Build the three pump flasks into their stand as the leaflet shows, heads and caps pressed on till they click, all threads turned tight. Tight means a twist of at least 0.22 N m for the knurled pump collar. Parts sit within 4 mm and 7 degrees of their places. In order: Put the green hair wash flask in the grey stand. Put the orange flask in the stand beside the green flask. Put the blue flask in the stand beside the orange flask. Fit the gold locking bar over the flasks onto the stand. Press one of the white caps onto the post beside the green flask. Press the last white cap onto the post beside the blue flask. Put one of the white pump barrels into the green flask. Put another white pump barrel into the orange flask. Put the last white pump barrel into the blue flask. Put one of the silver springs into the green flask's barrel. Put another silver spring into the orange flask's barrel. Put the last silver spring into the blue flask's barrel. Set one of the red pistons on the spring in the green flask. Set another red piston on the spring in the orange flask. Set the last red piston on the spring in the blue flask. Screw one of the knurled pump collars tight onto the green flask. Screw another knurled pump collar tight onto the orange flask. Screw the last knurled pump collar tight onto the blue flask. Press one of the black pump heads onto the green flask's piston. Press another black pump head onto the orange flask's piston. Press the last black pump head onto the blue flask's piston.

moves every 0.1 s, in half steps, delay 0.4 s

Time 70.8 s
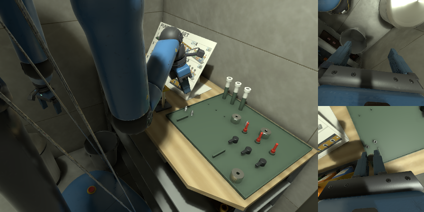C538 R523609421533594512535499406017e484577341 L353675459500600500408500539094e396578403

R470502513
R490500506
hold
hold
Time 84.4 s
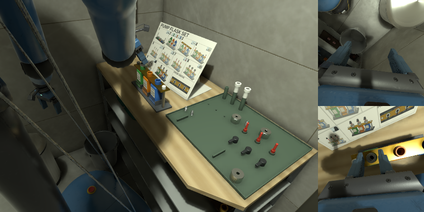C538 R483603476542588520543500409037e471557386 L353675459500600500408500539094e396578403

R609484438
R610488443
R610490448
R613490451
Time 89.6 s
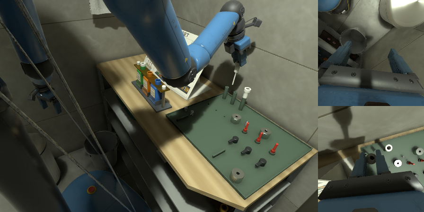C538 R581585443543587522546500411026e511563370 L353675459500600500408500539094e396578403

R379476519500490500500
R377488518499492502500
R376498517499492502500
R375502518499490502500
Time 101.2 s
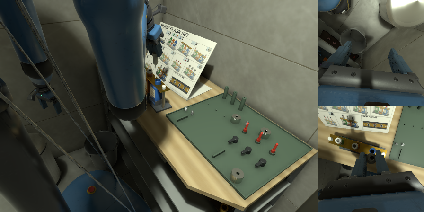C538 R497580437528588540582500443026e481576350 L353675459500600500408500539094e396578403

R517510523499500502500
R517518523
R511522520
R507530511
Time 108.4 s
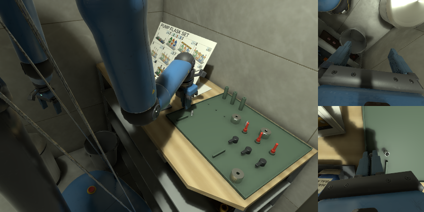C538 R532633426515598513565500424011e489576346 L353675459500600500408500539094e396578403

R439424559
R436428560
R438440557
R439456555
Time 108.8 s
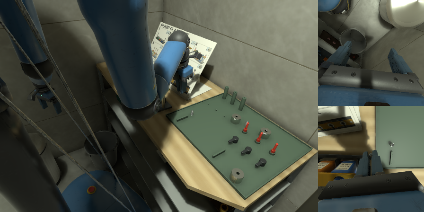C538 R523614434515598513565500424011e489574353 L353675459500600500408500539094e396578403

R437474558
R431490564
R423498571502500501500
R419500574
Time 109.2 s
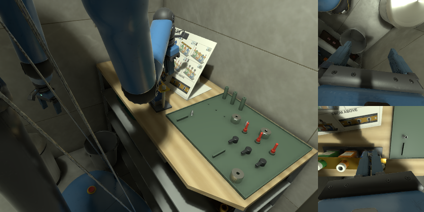C538 R509601447515598512564500424011e487570366 L353675459500600500408500539094e396578403

R421500575
R426500570
R439502555
R459504536
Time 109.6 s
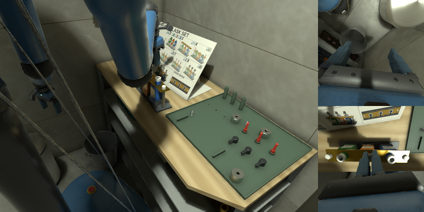C538 R493600462515598512564500423011e482564378 L353675459500600500408500539094e396578403

R480502519
hold
hold
hold
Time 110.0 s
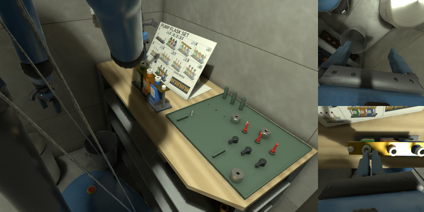C538 R479600475515598512564500423011e476556389 L353675459500600500408500539094e396578403

R508508507
R515514511
R511516509
R505514503
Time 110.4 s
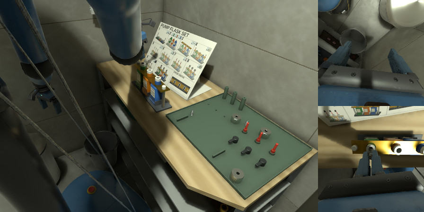C538 R478600475515598513564500424011e476555389 L353675459500600500408500539094e396578403

R502512501
R500512500
R500514500
R501516498
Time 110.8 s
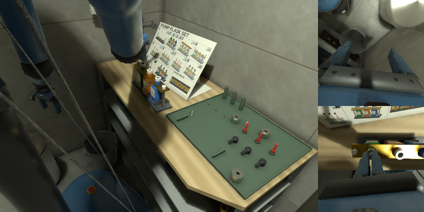C538 R481604477515598513565500424011e477554390 L353675459500600500408500539094e396578403

R500510500
hold
hold
hold
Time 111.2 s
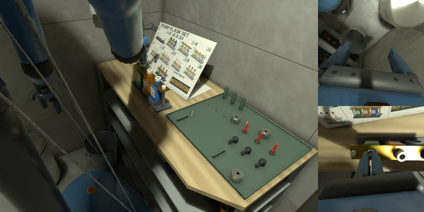C538 R481607477515598513564500424011e477555390 L353675459500600500408500539094e396578403

hold
R501500498500500500511
hold
hold
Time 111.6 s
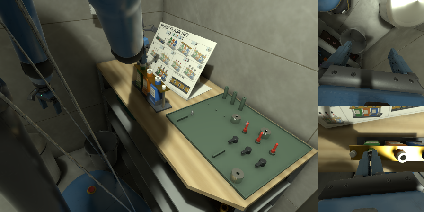C538 R481607477515598513564500424011e477555390 L353675459500600500408500539094e396578403

hold
R500496500
R501476498
R506456494500500500504
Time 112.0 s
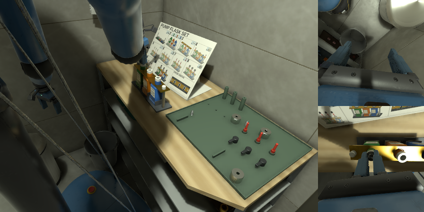C538 R481607477515598513564500424022e477555390 L353675459500600500408500539094e396578403

R523452476
R544462456
R564482435
R578500420
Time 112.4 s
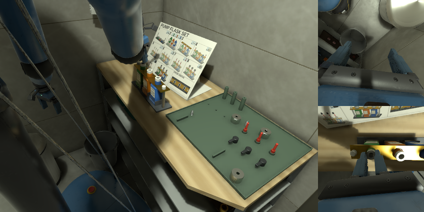C538 R481602477515598513565500424026e477555390 L353675459500600500408500539094e396578403

R583514414
R583522414
R582528416
R580534419
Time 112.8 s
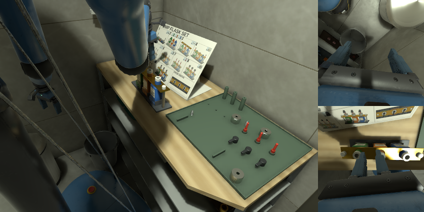C538 R494598463515598513564501424026e483563379 L353675459500600500408500539094e396578403

R576546423
R571558428
R567566430
R566572432
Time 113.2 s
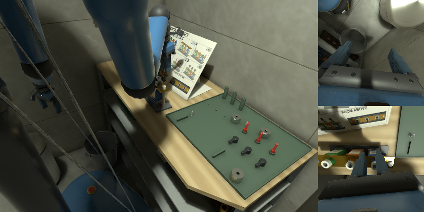C538 R513604445515598513565501424026e488571363 L353675459500600500408500539094e396578403

R563572434
R560568440
R546554450
R531538465
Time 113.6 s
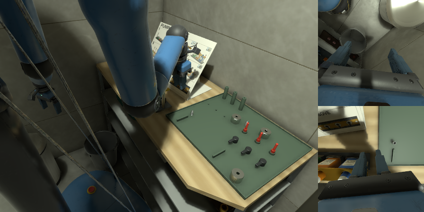C538 R528618429514598513565501424026e489575349 L353675459500600500408500539094e396578403

R516518484
R505504496
hold
hold
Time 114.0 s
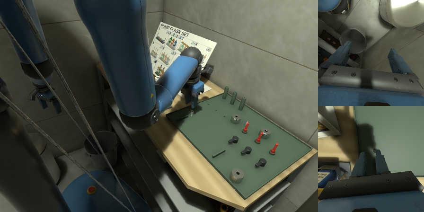C538 R538630418514598513565501424026e489577342 L353675459500600500408500539094e396578403

R500512500
R500524500
R500526500
R500524500
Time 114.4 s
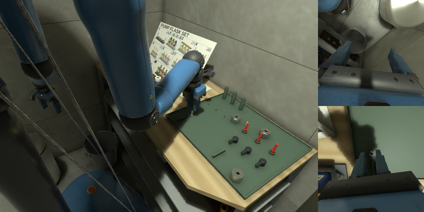C538 R539631418515598513564500424026e489577342 L353675459500600500408500539094e396578403

R500518500
R500508500
R500502500
hold
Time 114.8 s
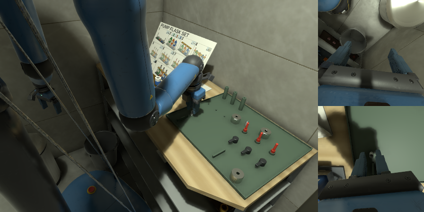C538 R539637418515598513564500424026e489577342 L353675459500600500408500539094e396578403

R500500500500500500483
hold
hold
hold
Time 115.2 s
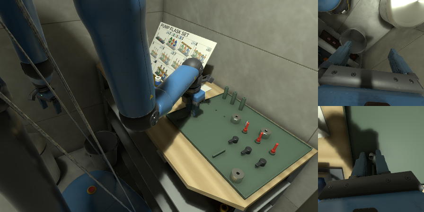C538 R539638418515598513564500424026e489577342 L353675459500600500408500539094e396578403

hold
R500500500500500500497
R500500500500500500497
R500500500500500500497
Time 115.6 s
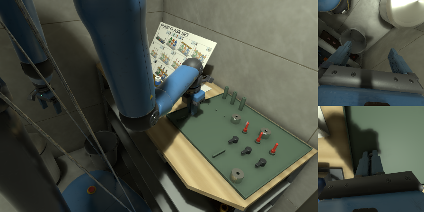C538 R539638418515598513564500424011e489577342 L353675459500600500408500539094e396578403

R500500500500500500497
R500498500500500500497
R500498500500500500497
R498488499500500500497
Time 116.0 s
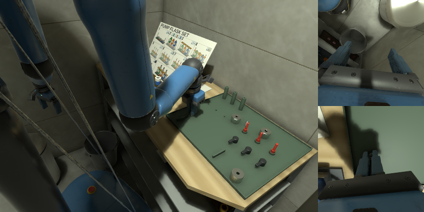C538 R539638418515598513564500424011e489577342 L353675459500600500408500539094e396578403

R497466501500500500497
R489442507500500500497
R472422521500500500497
R454416536500500500497
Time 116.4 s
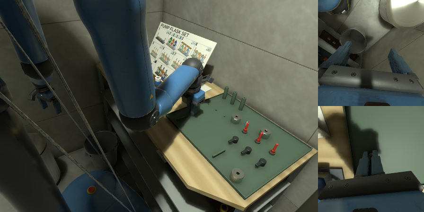C538 R539637418515598513564500424011e489577342 L353675459500600500408500539094e396578403

R440422549500500500497
R432428556500500500497
R427432560499500502497
R425436559499500502497
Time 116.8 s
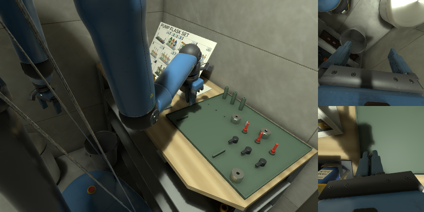C538 R533621422515598513565500424011e488576344 L353675459500600500408500539094e396578403

R426440557500500500497
R428454558500500500497
R429478556499500502497
R428494558499500502497
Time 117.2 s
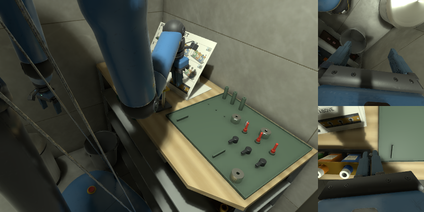C538 R517606435515598513564500424011e488574354 L353675459500600500408500539094e396578403

R422498561500500500497
R426500557502500501497
R445504545502498501497
R467504525500498500497
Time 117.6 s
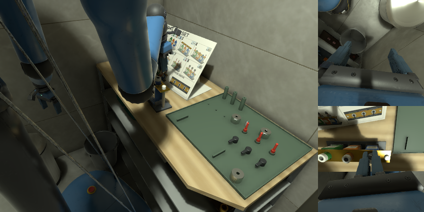C538 R501600448515598512564500423011e485570366 L353675459500600500408500539094e396578403

R488502509500500500497
R499500502502500501497
R501500498502500501497
R501500498501500503497
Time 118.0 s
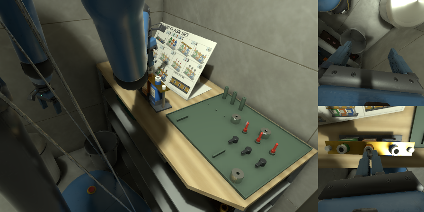C538 R489600457516598512565499424011e480566374 L353675459500600500408500539094e396578403

R500500500499500502497
R500498500500500500497
R502502504500500500497
R509512508500500500497
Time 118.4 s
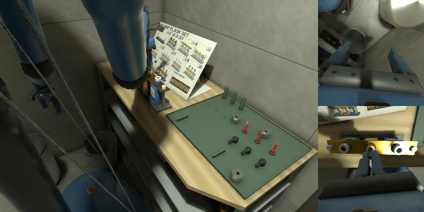C538 R488601457515598513565500424011e480567373 L353675459500600500408500539094e396578403

R511516509500500500497
R506514506500500500497
R501512503500500500497
R500512500500500500497
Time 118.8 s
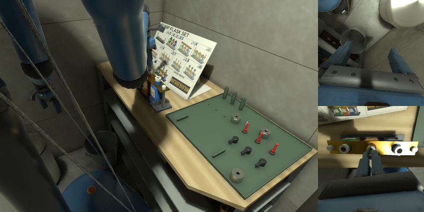C538 R489602458515598513565500424011e481566374 L353675459500600500408500539094e396578403

R500512500501500498497
R500514500501500498497
R499514497500500500497
R501506498500500500497
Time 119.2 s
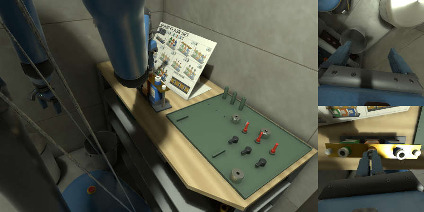C538 R490605459515598512565500424011e481566374 L353675459500600500408500539094e396578403

R500500500500500500497
R500500500500500500497
R500500500500500500497
R500500500500500500511
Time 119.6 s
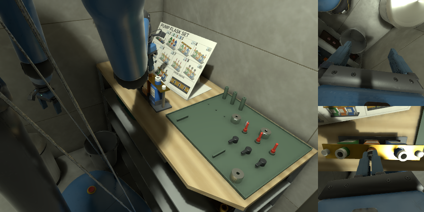C538 R490607459515598513565500424011e481567373 L353675459500600500408500539094e396578403

hold
hold
hold
R501486498
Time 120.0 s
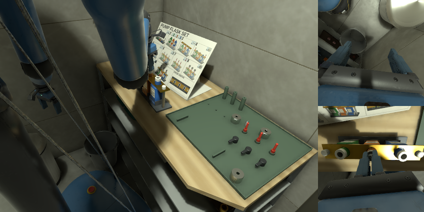C538 R490607459515598513565500424011e481566374 L353675459500600500408500539094e396578403

R504464498
R519456490500504500504
R543462476500510500500
R571482460500516500500
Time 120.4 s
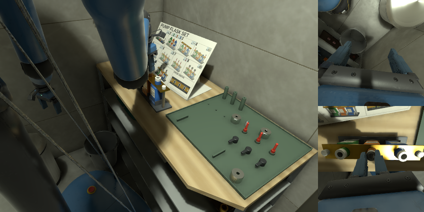C538 R490606459515598513565500424022e481566374 L353675459500600500408500539094e396578403

R595504450500520500500
R605520445500522500500
R606530443500522500500
R604534442498522499500
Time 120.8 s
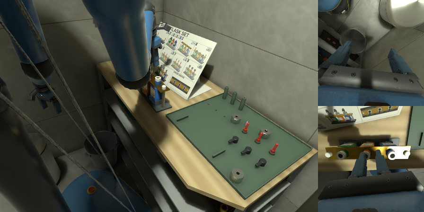C538 R499599454516598512559500419026e484567372 L353675459500600500408500539094e396578403

R603534444498522499500
R603534444500522500500
R603534444501522498500
R603534444499524497500
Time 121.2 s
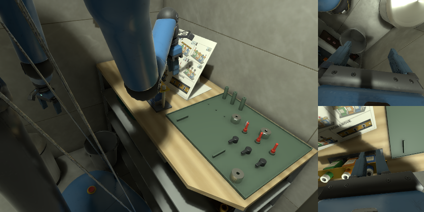C538 R523605442517598509545500410026e491571363 L353675459500600500408500539094e396578403

R605534445498524499500
R605534445500522500500
R603534444501522498500
R603534444499522497500
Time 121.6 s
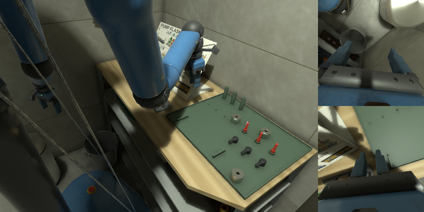C538 R546613429519598506528500404026e497572358 L353675459500600500408500539094e396578403

R605534445499522497500
R604534446501522498500
R600534446501522498500
R586532454500518500500
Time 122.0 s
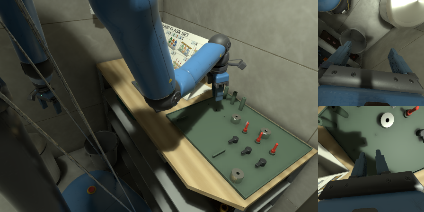C538 R569621416519598502511500401026e505571356 L353675459500600500408500539094e396578403

R563528467498512499500
R538518482499508497500
R515506495
hold
